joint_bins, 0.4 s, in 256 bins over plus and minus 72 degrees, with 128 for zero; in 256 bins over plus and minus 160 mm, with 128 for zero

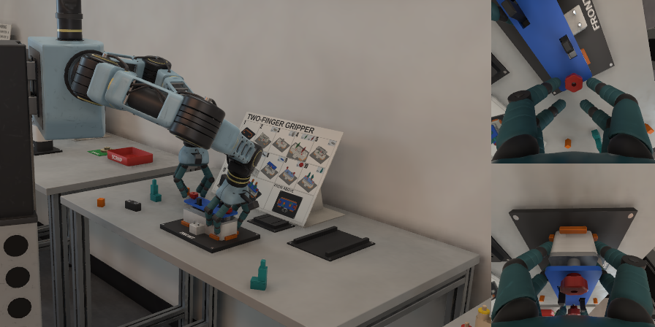R joints 70 59 -98 104 -88 59 23, 407 -190 869, -10 33 -94, -95 -30 0, 52, tips 19 -33 131, 19 35 131, -19 35 131, -19 -33 131. L joints 83 8 -105 97 -99 76 -102, 372 -46 919, 0 0 -100, -98 21 0, 36, tips 19 27 131, 19 -25 131, -19 -19 129, -19 19 129. Torso joints 768. Base. Camera -195 -1597 1422, 41 88 -25, 91 -42 4

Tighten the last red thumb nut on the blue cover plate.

128 128 128 128 128 128 128 83 128 128 128 128 128 128 128 128 128 128 128 128 123 127 132 131 123 132 221 79 128 128 128 128 128 128 128 127 128 128 130 129 128 128 128 128
